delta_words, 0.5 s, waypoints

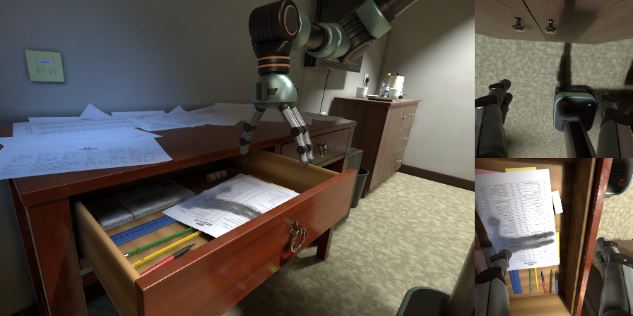R 80 142 490, 8 99 -9, 75 -12 -65, 126, tips 0 -75 145, 12 73 147, -12 73 147. L 477 154 -93, 0 100 0, -71 0 71, 126, tips 0 75 145, 12 -74 147, -12 -74 147. Camera 300, 2 31 95, 100 -6 0

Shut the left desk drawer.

R right 159 up 8 near 110 tipnear 12 cw 4 tipright 13 close 1t500500500i500500500m500500500 L right 0 tipaway 0
